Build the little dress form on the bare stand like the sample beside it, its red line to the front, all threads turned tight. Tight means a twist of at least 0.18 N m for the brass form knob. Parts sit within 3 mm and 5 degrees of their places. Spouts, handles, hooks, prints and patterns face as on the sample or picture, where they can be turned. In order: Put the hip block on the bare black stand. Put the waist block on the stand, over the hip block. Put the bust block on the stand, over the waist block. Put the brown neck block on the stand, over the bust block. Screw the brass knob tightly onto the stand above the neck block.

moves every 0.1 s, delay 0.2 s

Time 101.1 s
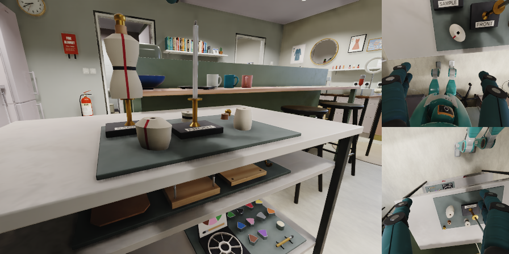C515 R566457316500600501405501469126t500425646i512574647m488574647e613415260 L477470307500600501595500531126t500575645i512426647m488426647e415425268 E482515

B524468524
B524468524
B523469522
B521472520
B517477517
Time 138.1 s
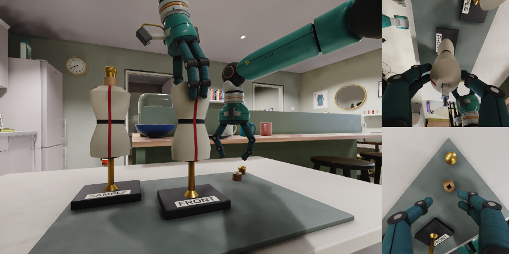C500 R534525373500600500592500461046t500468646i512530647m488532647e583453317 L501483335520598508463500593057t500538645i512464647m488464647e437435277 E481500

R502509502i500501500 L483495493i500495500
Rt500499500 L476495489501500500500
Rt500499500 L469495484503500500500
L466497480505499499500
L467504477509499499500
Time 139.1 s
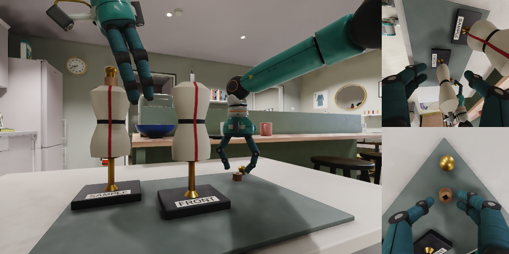C500 R536530374500600500592500461043t500469645i512529647m488530647e583456318 L477486319519593531460479589072t500546645i512456647m488456647e405430260 E481500

L497506493
hold
L500500500
hold
R500501500t500501500i500499500m500499500
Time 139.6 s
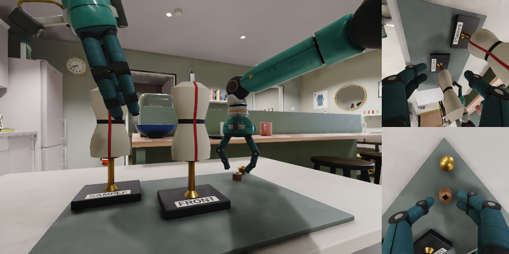C500 R535530374500600500592500461043t500469645i512529647m488530647e583456318 L474490315518591538460471587072t500546645i512456647m488456647e399430255 E481500

R500505500
R499510500
R499513500
R499513500
R500508500
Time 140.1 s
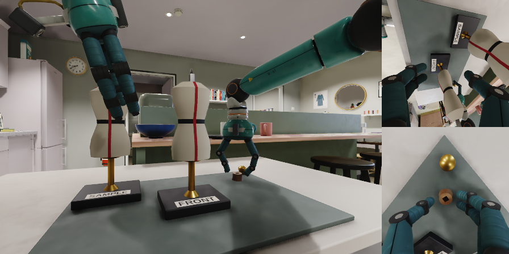C500 R535534374500600500592500461042t500470645i512529647m488529647e583457318 L474490315518591538460472587072t500546645i512456647m488456647e399430255 E481500

hold
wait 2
Rt500505500i500495500m500495500
hold
Rt500505500i500495500m500495500
Rt500505500i500495500m500495500
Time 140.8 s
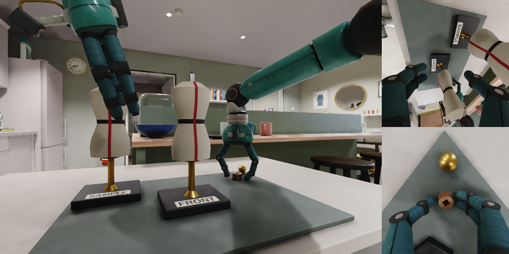C500 R535536374500600500592500461040t500471645i512528647m488528647e582458319 L474490315518591538460472587072t500546645i512456647m488456647e399430255 E481500

Rt500505500i500495500m500495500
Rt500505500i500495500m500495500
Rt500505500i500495500m500495500
Rt500499500i500498500m500499500
Rt500503499i500498499m500497499
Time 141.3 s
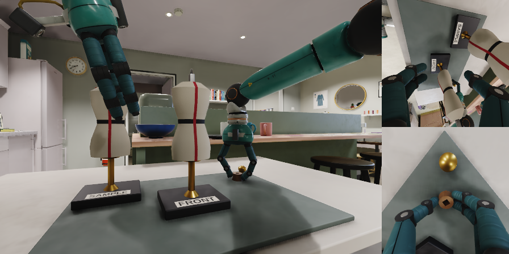C500 R535536374500600500592500461023t500480646i512519647m488520647e582458319 L474490315518591538460472587072t500546645i512456647m488456647e399430255 E481500

Rt500507497i500495498m500495498
Rt500511496i500493497m500493497
hold
R500498500m500493498
R500495500i500494498
R498487499
R496478497500499500500
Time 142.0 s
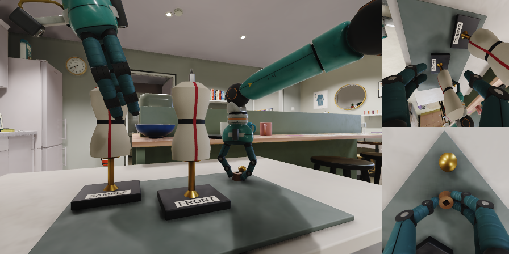C500 R535536374500600500592500461021t500480645i512518646m488519646e583458318 L474490315518591538460472587072t500546645i512456647m488456647e399430255 E481500

R493467494500498500500
R490458489500498500500e500478494
R486452485500498499500
R484450483500497499500
R483450482500497500500
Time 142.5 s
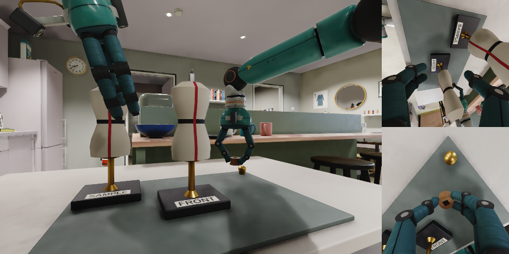C500 R532519370500600500593500464021t500480645i512518646m488519646e583448316 L474490315518591538460472587072t500546645i512456647m488456647e399430255 E481500

R483450480500497500500
R482452479500497500500
R481452478500497500500
R481453477499497499500e488478493
R480454476499496499500e485477493
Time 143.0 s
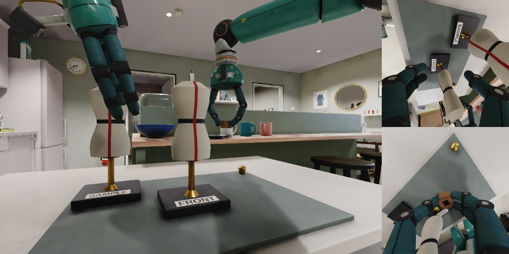C500 R523495361500600501595500468021t500480645i512518646m488519646e582440313 L474490315518591538460472587072t500546645i512456647m488456647e399430255 E481500

R478456476500496500500e485479493
R477458475500496500500e484481493
R475463473499496500500e482483493
R474472472499495501500e482486495
R476482474499495501500e486490496
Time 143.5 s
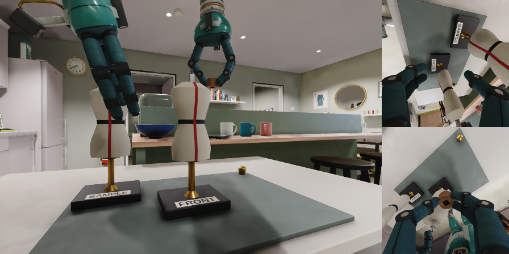C500 R511468347501600501597499475021t500480645i512518646m488519646e572427308 L474490315518591538460472587072t500546645i512456647m488456647e399430255 E481500

R481494479499496500500e491495498
R488502486499497500500e495498500
R494505494
R498504499
hold
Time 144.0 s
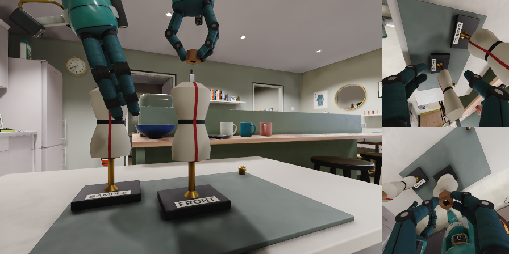C500 R501463335500600500598500482021t500480645i512518646m488519646e568424307 L474490315518591538460472587072t500546645i512456647m488456647e399430255 E481500

hold
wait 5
R501501500
R501502500
R500505500
R500507500500501500500
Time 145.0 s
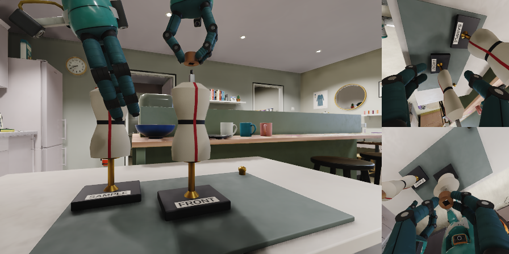C500 R501464335500600500598500482021t500480645i512518646m488519646e568425308 L474490315518591538460472587072t500546645i512456647m488456647e399430255 E481500

R500509501
R500511501
R500512500499499500500
R500513499
R500512500500498500500
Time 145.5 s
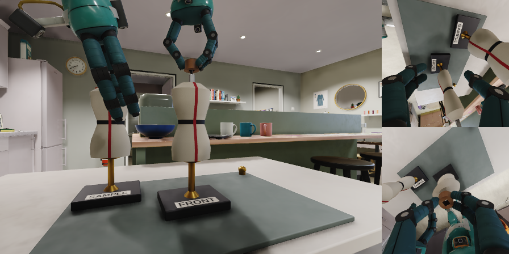C500 R501469336500600499598500482021t500480645i512518646m488519646e569427309 L474490315518591538460472587072t500546645i512456647m488456647e399430255 E481500

R500511500500497500500
R500508500
R500505500
hold
R500501500
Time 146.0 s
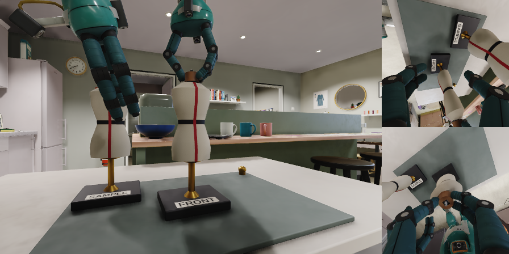C500 R501474335500600499599500485021t500480645i512518646m488519646e570429310 L474490315518591538460472587072t500546645i512456647m488456647e399430255 E481500

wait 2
Rt500505499i500497500m500496499
R500501500500499500500t500500501i500499500m500499500
Rt500498500i500501500m500502500
R500501500500498500500t500497500i500503500m500503500
Rt500496500i500504500m500504500
R500501501500499500500t500492500i500509500m500508500
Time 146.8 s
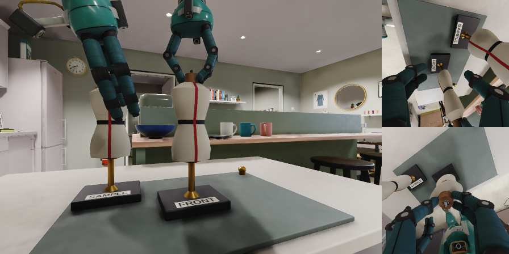C500 R501474335500600499599500487025t500478645i512520646m488521646e570429310 L474491315518591538460472587072t500546645i512456647m488456647e399430255 E481500

R501499504t500493500i500508500m500508500
R502498509t500495500
R503497517t500497500i500503500
R505496524501499500500
R510498529501497500500
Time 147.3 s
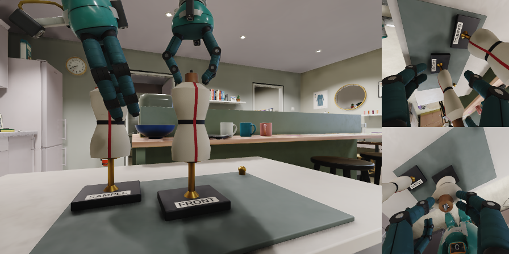C500 R501474338500600499599500488042t500470645i512529646m488529647e570429310 L474490315518591538460472587072t500546645i512456647m488456647e399430255 E481500

R516503532500496500500e499505503
R523512536500493500500e504509504
R529519539501491500500e509514505
R532529537501490501500
R532536533501489501500
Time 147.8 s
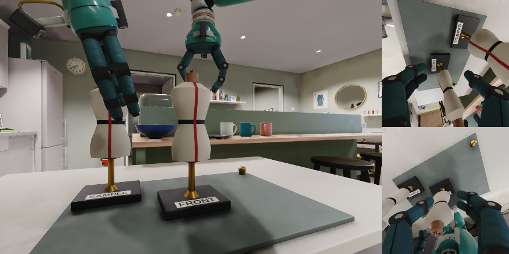C500 R512478358501600499600499498044t500469645i512529646m488530647e570434313 L474490315518591538460472587072t500546645i512456647m488456647e399430255 E481500

R532540530501489500500
R531542528501489500500
R530544527501489500500
R529546526501489500500
R528546526501489500500
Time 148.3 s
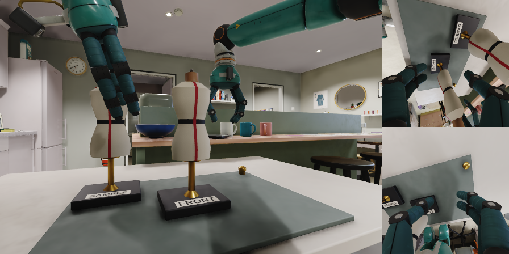C500 R527497373500600499599500517044t500469645i512530646m488530647e576444316 L474490315518591538460472587072t500546645i512456647m488456647e399430255 E481500

R527545525501489500500e501521506
R523544523501489500500
R518540519501490500500
R512531513501493500500
R507518508501495500500
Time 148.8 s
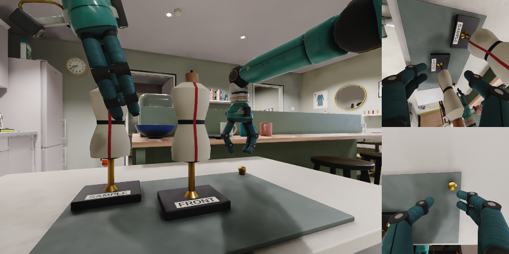C500 R541522386500600499593500537044t500469645i512530646m488530647e577456320 L474490315518591538460472587072t500546645i512456647m488456647e399430255 E481500

R503508503
hold
R500500500
hold
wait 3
R500503500t500501500i500499500m500499500
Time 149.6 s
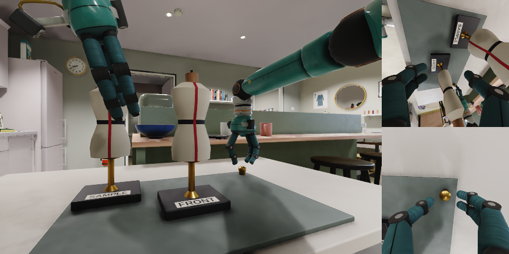C500 R544529388500600500591500542044t500469645i512530646m488530647e576462321 L474490315518591538460472587072t500546645i512456647m488456647e399430255 E481500

R500507500
R499512500
R499514500
R500512500
R500509500
hold
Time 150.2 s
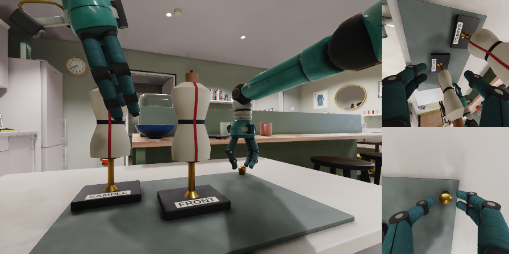C500 R544534388500600500591500542042t500470645i512529646m488529647e576465322 L474490315518591538460472587072t500546645i512456647m488456647e399430255 E481500

hold
R500500500
hold
Rt500504500i500496500m500496500
Rt500505500i500495500m500495500
Rt500505500i500495500m500495500
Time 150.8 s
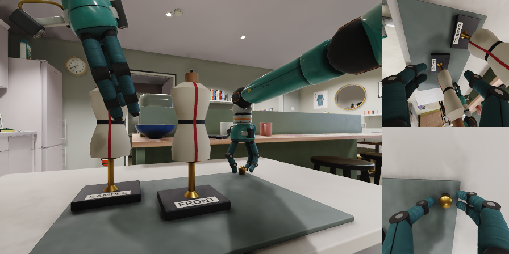C500 R543536388500600500591500542042t500470646i512529646m488529647e576465322 L474490315518591538460472587072t500546645i512456647m488456647e399430255 E481500

Rt500505500i500495500m500495500
Rt500505500i500495500m500495500
Rt500505500i500495500m500495500
Rt500505500i500495500m500495500
Rt500502500i500495500m500495500
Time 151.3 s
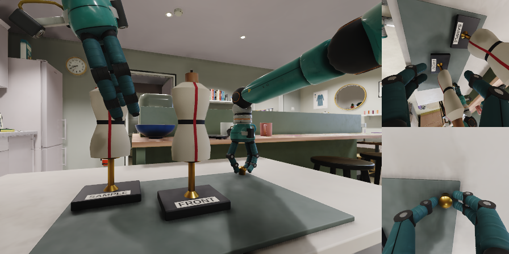C500 R543536388500600500591500542026t500478645i512521646m488521647e576465322 L474490315518591538460472587072t500546645i512456647m488456647e399430255 E481500

Rt500499500i500495500m500495500
Rt500501500i500499500m500499500
Rt500507498i500498499m500497499
Rt500514495i500495497m500494497
R500499500t500516494i500491496m500490496
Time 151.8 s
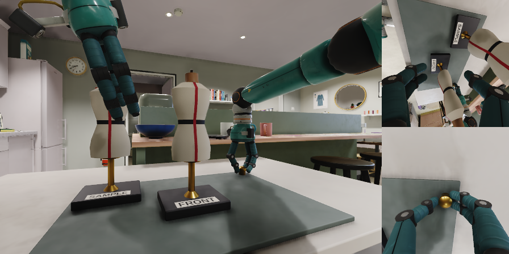C500 R543535388500600500591500542020t500480646i512517647m488517647e576465322 L474490315518591538460472587072t500546645i512456647m488456647e399430255 E481500

R500497500i500490497m500489496
R499492499500499500500t500513495i500490497m500488496
R497483496500495500500
R495473493500490501500
R491464487501482501500
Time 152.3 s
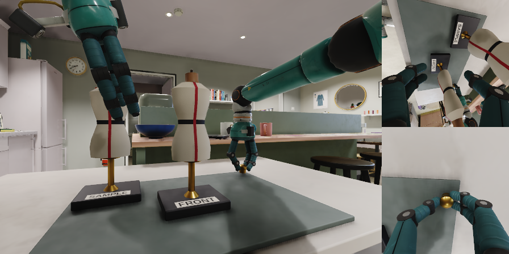C500 R543532388500600500589500545017t500483645i512516646m488518647e576463321 L474490315518591538460472587072t500546645i512456647m488456647e399430255 E481500

R486459481501474501500
R484455477501469500500e509476492
R482454476500467500500e505477492
R481455475500467500500e503478492
R480455474501467501500
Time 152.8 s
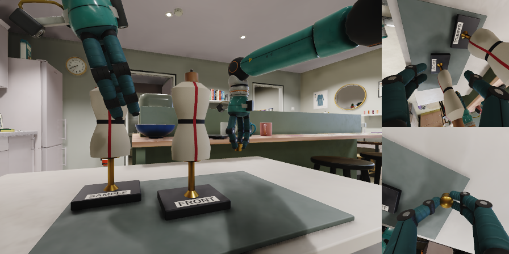C500 R537512379499600501563500577017t500483645i512516646m488518647e581454318 L474490315518591538460472587072t500546645i512456647m488456647e399430255 E481500

R480456473500467501500
R479455474500467500500
R478456474501468500500
R478457473501468500500
R477458473500468500500
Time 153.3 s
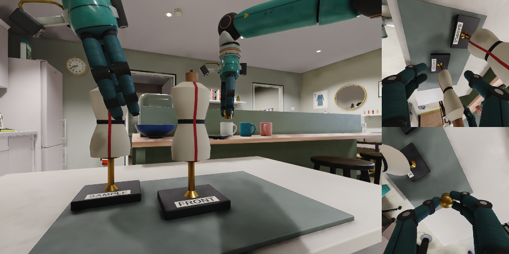C500 R525485364498600501501499600017t500483645i512516646m488518647e581442314 L474490315518591538460472587072t500546645i512456647m488456647e399430255 E481500

R476459472500467500500e484481496
R475462470500466499500e483481495
R473466468500465499500e481484496
R472476468500465499500e481489498
R474486468500467499500e484493499
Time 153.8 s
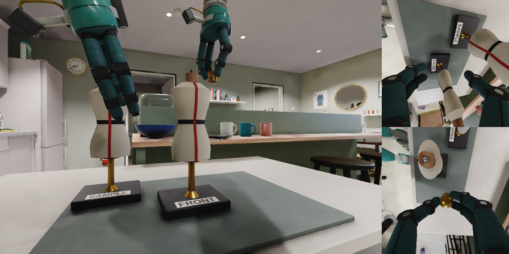C500 R511464348499600501442499581017t500483645i512516646m488518647e573433312 L474490315518591538460472587072t500546645i512456647m488456647e399430255 E481500

R479496473500473500500e490497500
R486504480499481500500
R492506490499489500500
R497505497
hold
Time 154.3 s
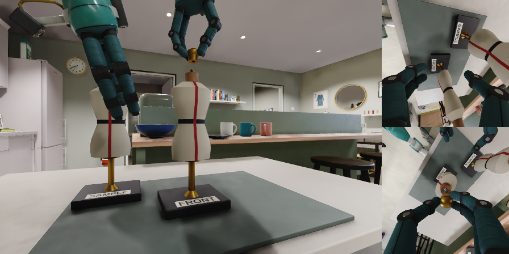C500 R501462335500600500413500549017t500483645i512516646m488518647e568431312 L474490315518591538460472587072t500546645i512456647m488456647e399430255 E481500

R500501500500500500500
hold
hold
hold
R500499500
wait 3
R500502499
R500504499501500500500
R500505499
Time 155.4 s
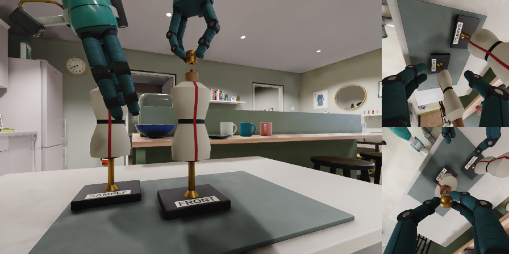C500 R501462335500600500412500548017t500483645i512516646m488518647e568432312 L474490315518591538460472587072t500546645i512456647m488456647e399430255 E481500

R500505499501500500500
R500506499
R500505500
R500504500
R500503500
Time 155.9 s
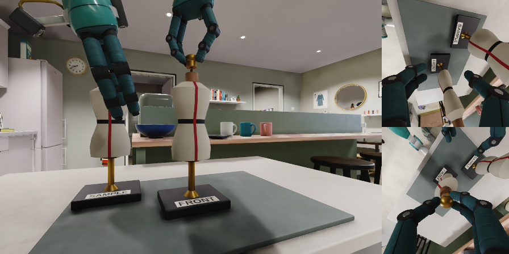C500 R501465335500600501412499548017t500483645i512516646m488518647e569433313 L474490315518591538460472587072t500546645i512456647m488456647e399430255 E481500

hold
hold
hold
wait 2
R500502500 L502505501499500498500t500491500i500508500m500508500
R500504500500502500500 L505511503499499496500t500488500i500512500m500512500e500504504
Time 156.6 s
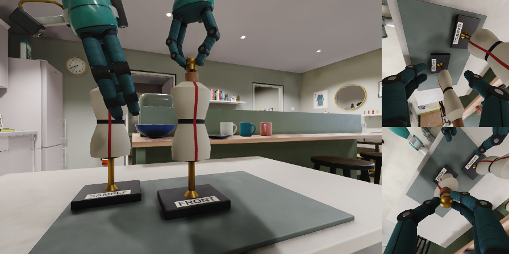C500 R501466335500600501412499548017t500483645i512516646m488518647e569433313 L474490315518591538460472587072t500546645i512456647m488456647e399430255 E481500

R500503500500512499500 L508522506497499493500t500488500i500512500m500512500e501510509
R499501499500524499500 L512531509496499490500t500488500i500512500m500512500
R499502500500539499500 L515539513494498488500t500498500i500502500m500502500
R499501500499552499500e499492495 L518542515493497486500t500495499i500505499m500505499
R498501500499557500500 L520543518493498486500t500498500i500502500m500502500
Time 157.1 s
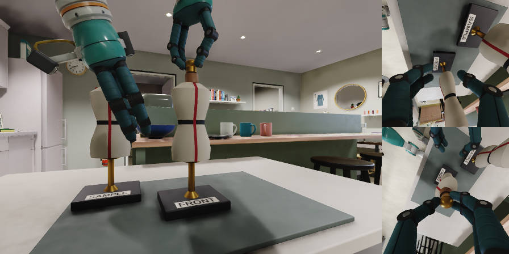C500 R501468335501600502427499568017t500483645i512516646m488518647e569433312 L478501318529590534455481588043t500530646i512470647m488470647e399435259 E481500

R498501500499558499500 L519541519492498486500t500495499i500504499m500504499
R498501500499558499500e498492495 L517536520492498487500t500498500i500503500m500503500
R498502501499558499500 L514531518493498489500t500498500m500502500
R498501501500557499500 L510521513495499492500t500495499i500504499m500504499
R498501501500558499500e499491494 L506513509497499495500t500499500i500501500m500501500
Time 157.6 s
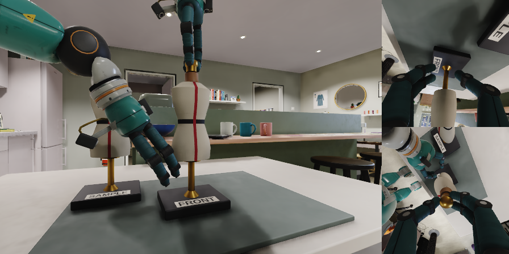C500 R500467335502600500534500594017t500483645i512516646m488518647e568428310 L489524329551584521450509586035t500527645i512475646m488474646e402459272 E481500

R499501501499558500500 L502508505t500496499i500503499m500503499
R499501501499558500500t500512495m500487495 L501506501t500500501i500500501m500500501
R499502502499558499500e499491493 L500507500t500497500i500503500m500503500
R499501502499558499500 L500508500t500502501i500499501m500499501
R499501501500558500500 L499508500
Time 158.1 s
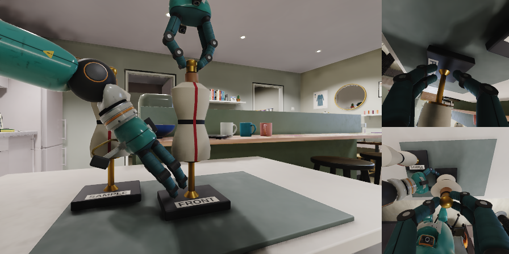C500 R500468336501600498599499516017t500483645i512516646m488517646e567423307 L491529331554582519450513586029t500523645i512477646m488477646e403464274 E481500

R500501501500557500500e501491493 L499506500
R500501501499558499500e502495495 L499504500i500499500
R500501501499559499500
R501501501499558500500e504500499 Lt500503501
R501501500499558500500
